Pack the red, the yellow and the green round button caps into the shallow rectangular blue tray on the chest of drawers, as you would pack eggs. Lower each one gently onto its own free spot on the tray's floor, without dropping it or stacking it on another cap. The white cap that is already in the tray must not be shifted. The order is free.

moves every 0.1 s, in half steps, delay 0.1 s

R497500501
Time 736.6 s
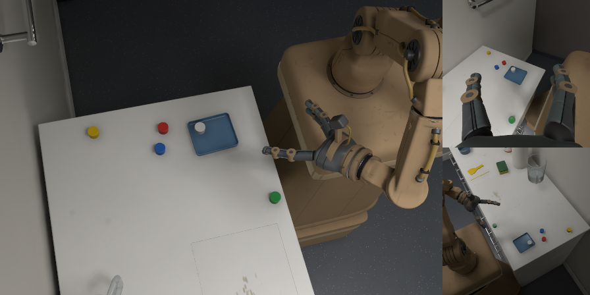C567 R550716347430539560567506574106t500437622i510562623m490562623e589654349

R497504501
R497514503e500514500
R497526503e500528500
R497538501e500538500
R497548501e501546496
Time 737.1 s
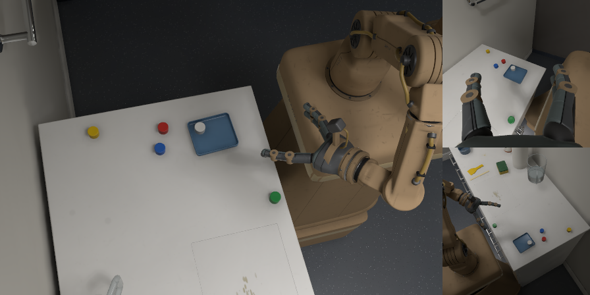C567 R549721347430539560567506574106t500437622i510562623m490562623e589659349

R497552501e500550494
R499546502e501544496
R499542504e501540498
R497538503e500538500
R497536501e500538500
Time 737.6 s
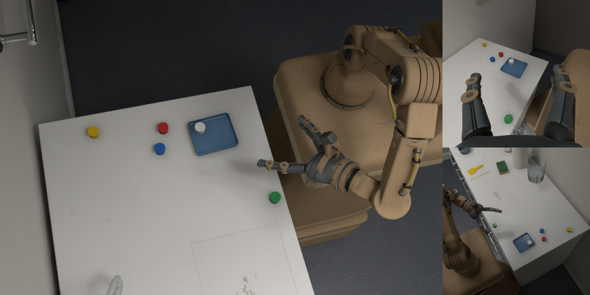C567 R550734347430539560567506574106t500437622i510562623m490562623e589671348

R497536501e499538502
R497540501e500542500
R497542501e501544498
R497542501e501542498
R497538501e500540500
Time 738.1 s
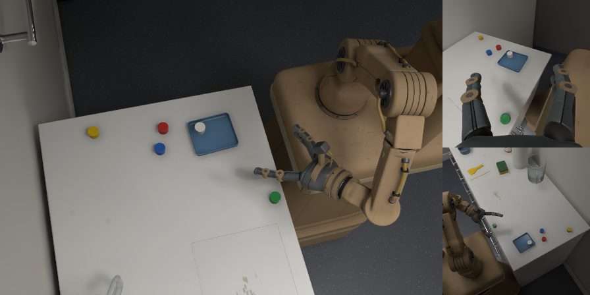C567 R550744347430539560567506574106t500437622i510562623m490562623e589680348

R497538501e500540500
R497536501e499538502
R499528504e500534506
R499516504e500520506
hold
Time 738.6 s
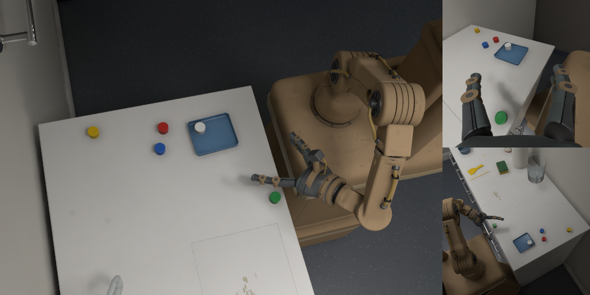C567 R550753347430539560567506574106t500437622i510562623m490562623e589691349

hold
hold
hold
R499498497501496498500t500503500i500498500m500498500
R499496496502490494500t500508500i500492500m500492500
R501498492503482492500t500512500i500488500m500488500
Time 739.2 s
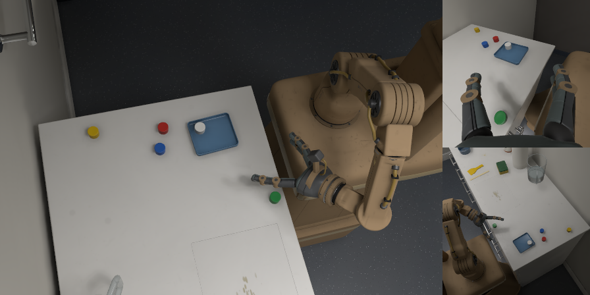C567 R550753347429540558565505576106t500438622i510561623m490561623e589690350

R503500486503476491500t500511500i500489500m500489500
R506502483504472489500t500509499i500490499m500490499
R506506483507470487500t500507500i500490500m500490500
R504510482507468486500t500506500i500489500m500489500
R504512482505466485500t500505500i500488500m500488500
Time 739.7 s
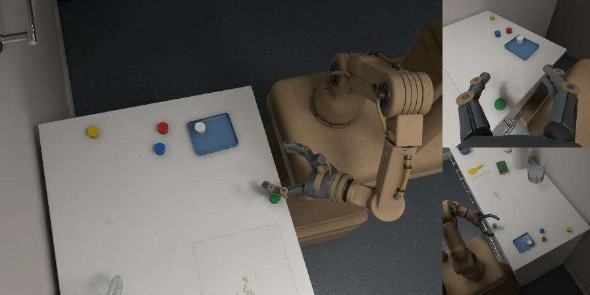C567 R551754342421545542544495589077t500453622i510545623m490545623e592687354

R503512484505468485500t500506500i500489500m500489500
R503512484505468487500t500507500i500489500m500489500
R503512484505468487500t500508500i500489500m500489500
R503514484505468485500t500509500i500495500m500495500
R501514485505468485500t500509500i500495500m500495500
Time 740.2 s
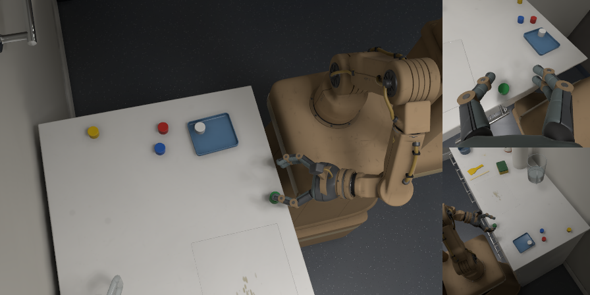C567 R553757336418554519513486598053t500462623i510529623m490529623e593684359

R501514485505468487500t500508500
R503512486505470487500t500502499i500497499m500497499
R502510488504474489500t500511498i500490498m500490498
R501508492503480491500t500504500i500499500m500499500
R499506496502488494500t500508499i500495499m500495499
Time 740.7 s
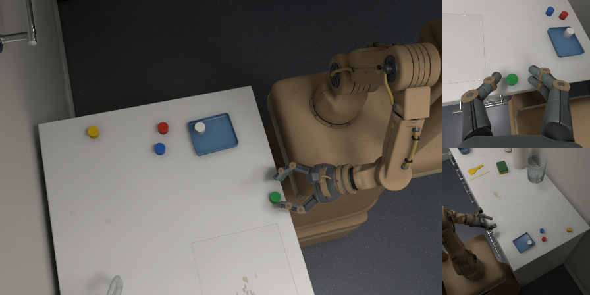C567 R554761332422563500485481597035t500473622i510522622m490522622e592681363

R499502497501494496500t500499501i500504501m500504501
hold
R497500501500500500500
Rt500499500
R496502501
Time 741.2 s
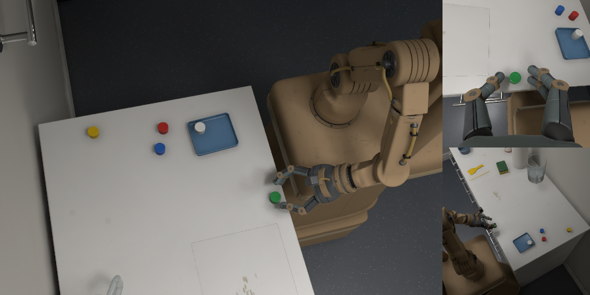C567 R554761331424564497480481596036t500474622i510525623m490525623e592681364

R489510500
R485520501
R485526501
R487528500
R493524502
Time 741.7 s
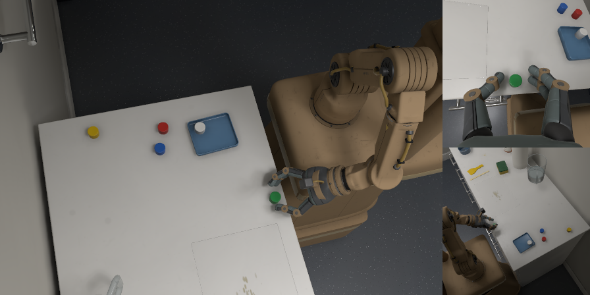C567 R552766331424564497480480596037t500474622i510525623m490525623e592684359

R495518502t500503500i500497500m500497500
R497510501t500508500i500491500m500491500
R497506501t500505500i500497500m500497500
Rt500505499i500496499m500496499
Rt500502500i500498500m500498500
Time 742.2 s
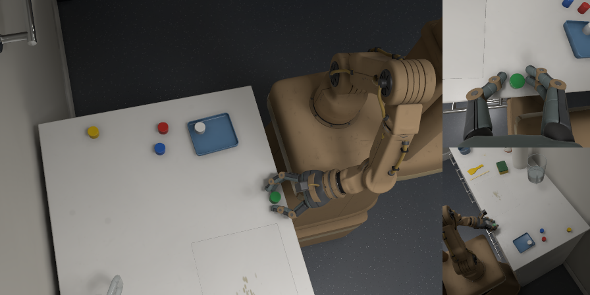C567 R551770331424564497480481596026t500479622i510520623m490520623e592685357

Rt500505500i500495500m500495500
hold
Rt500502500i500498500m500498500
Rt500503499i500497499m500497499
hold
